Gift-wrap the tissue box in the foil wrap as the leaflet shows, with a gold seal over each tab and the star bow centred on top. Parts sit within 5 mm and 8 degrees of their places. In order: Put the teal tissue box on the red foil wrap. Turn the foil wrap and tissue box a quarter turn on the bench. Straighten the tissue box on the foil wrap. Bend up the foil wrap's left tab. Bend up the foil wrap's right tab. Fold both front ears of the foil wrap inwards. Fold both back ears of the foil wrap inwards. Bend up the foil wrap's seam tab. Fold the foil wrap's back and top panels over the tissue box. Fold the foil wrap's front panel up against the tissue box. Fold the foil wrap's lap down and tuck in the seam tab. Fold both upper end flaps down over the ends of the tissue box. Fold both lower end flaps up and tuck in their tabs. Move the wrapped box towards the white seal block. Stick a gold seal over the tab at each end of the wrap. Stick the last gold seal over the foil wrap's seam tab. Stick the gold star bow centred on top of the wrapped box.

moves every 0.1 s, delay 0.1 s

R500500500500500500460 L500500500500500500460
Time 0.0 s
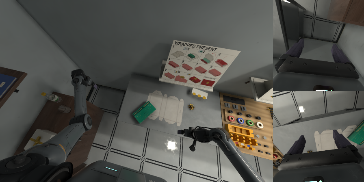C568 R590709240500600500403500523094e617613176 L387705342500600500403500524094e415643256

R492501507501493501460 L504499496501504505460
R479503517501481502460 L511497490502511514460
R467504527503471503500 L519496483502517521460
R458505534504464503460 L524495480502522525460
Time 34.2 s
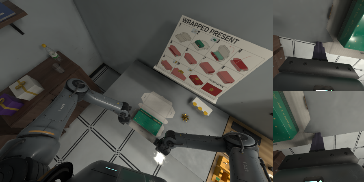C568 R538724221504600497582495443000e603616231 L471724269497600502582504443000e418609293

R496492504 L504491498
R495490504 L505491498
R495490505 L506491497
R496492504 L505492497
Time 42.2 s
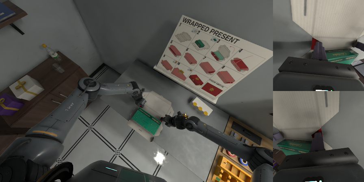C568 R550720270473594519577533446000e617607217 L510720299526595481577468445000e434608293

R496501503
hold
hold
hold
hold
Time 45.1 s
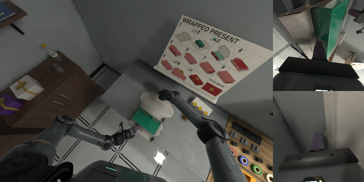C568 R559718329527588539450547428000e582623243 L501718254573557537551418526000e392638253

Re500496505
Re501491509
R500499500e500488511
Re499487512
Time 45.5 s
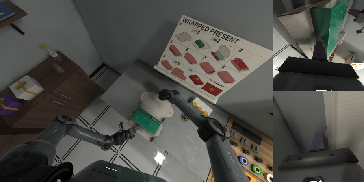C568 R559718329527588539450547428000e582621245 L501718254573557537551418526000e392638253

Re499488511
hold
hold
hold
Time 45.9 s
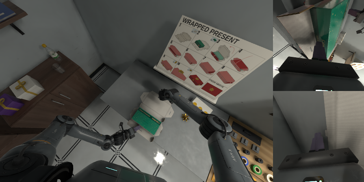C568 R559718329527588539449547428000e582617249 L501718254573557537551418526000e392638252

R500508500 L500505500
R500514500 L500510500
R499513499 L500512500
R499508498 L500511500
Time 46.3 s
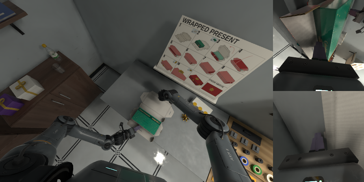C568 R559721329527588539449547428000e580618249 L501720254573557537551418526000e393638252

R498504497
R498502496 L499506500
R496502493
R495501492
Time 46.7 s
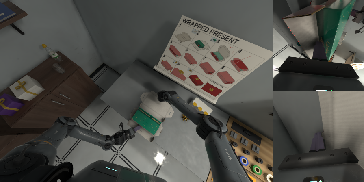C568 R559723328527588539450548428000e579619248 L501722253574556537550417526000e393639251

R496501493
R497500495
R497500495
R497499495
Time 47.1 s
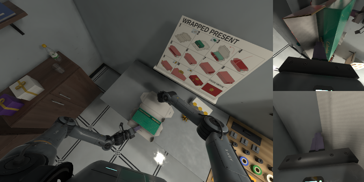C568 R558722328527588540450548428000e580620248 L501722253574556537550417526000e393639251

R497499495
R497499495
R497501494
R496502494
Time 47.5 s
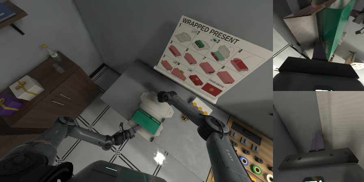C568 R558721327527588540450548428000e581619248 L501722253574556537550417526000e393639251

R497505494
R497508495
R497510495
R496510493
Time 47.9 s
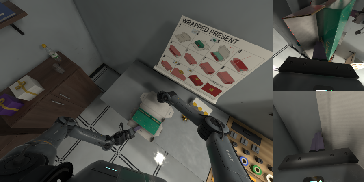C568 R558722327528587540449549429000e581620247 L501722253574556537550417526000e393639251

R495508492
hold
hold
R495504492
R495497491
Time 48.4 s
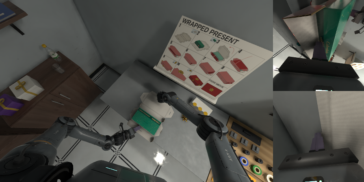C568 R558723327528587540450549429000e580620247 L501722253574556537550417526000e393639251

R494489491
R495491493
hold
hold
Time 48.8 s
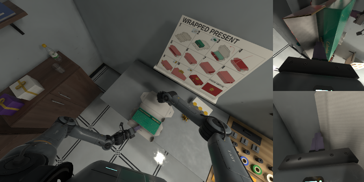C568 R557720325527588539450547428000e583619247 L501722253574556537550417525000e393639251

hold
hold
hold
hold
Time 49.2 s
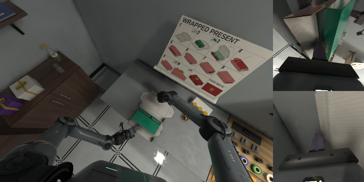C568 R557719325527588539449547428000e583619247 L501722253574556537550417525000e393639251

R488502516e479499514
R478504530
R481506524
R494510505
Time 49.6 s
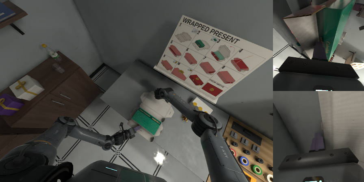C568 R551720334526588539449547428000e574619252 L501722253574556537550417526000e393639251

R499508495
R497503494
R496502494
R496501494
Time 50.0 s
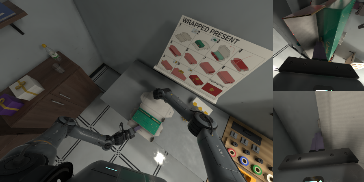C568 R550723333527588539450548428000e570620252 L501722253574556537550417525000e393639251

R497497495501499502500
R499492497502497505500
R499484496503495508500
R498478495504494510500
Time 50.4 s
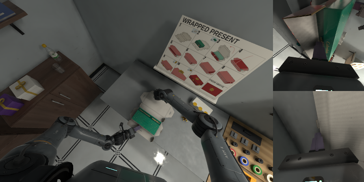C568 R549720332522588542449547428000e575619251 L501722253574556537550417525000e393639251

R496473492503494511500
R494472490502495511500
R493474489500496510500e527487489
R493478488499497507500
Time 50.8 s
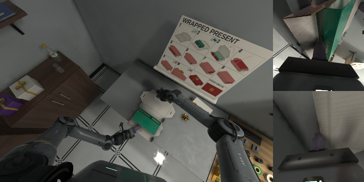C568 R547708330505588548448543427000e590615245 L501722253574556537550417525000e393639251

R494486489498498504500
R496493493
R502497501499501497500
R507501508499503492500
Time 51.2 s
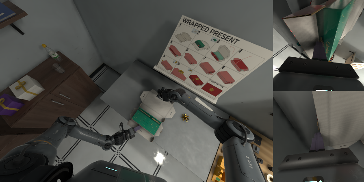C568 R546702328500588547447540425000e596612243 L501722253574556537550417525000e393639251

R511514514499504490500
R512527518499505489500
R510535513497505490500
R506533508496504492500
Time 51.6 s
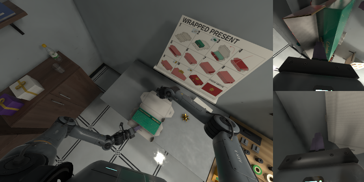C568 R550710334517588545449546427000e586614249 L501722253574556537550417525000e393639251

R503520503
R501506500
hold
hold
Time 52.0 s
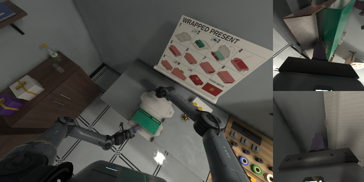C568 R552717336522588542450547427000e576617252 L501722253574556537550417525000e393639251

R516504487499502498500
R529507475497503496500e520499490
R522506478
R504501491
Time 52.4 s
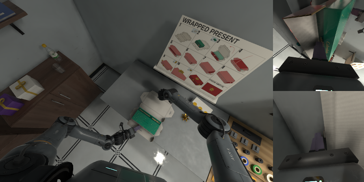C568 R559719329526588539449547428000e581617250 L501722253574556537550417525000e393639251

R497501495
R497501496
R498502498500500499500
R499504499
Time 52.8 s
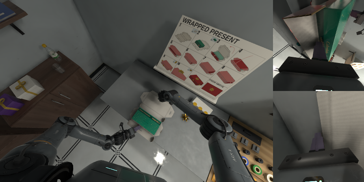C568 R559720327526588539449547428000e583617248 L501722253574556537550417525000e393639251

R498506498
R498505498
R498503497
R499501497
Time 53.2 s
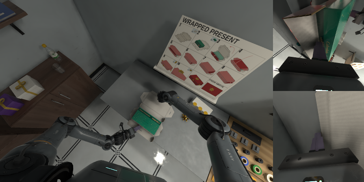C568 R558722326527588539450547428000e581618248 L501722253574556537550417525000e393639251

R499501497
R499501497
hold
R499501497
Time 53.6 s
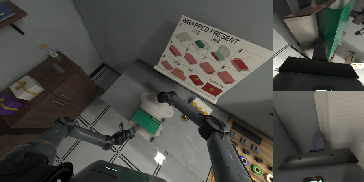C568 R558722326527588539450548428000e582619248 L501722253574556537550417525000e393639251

hold
hold
hold
hold
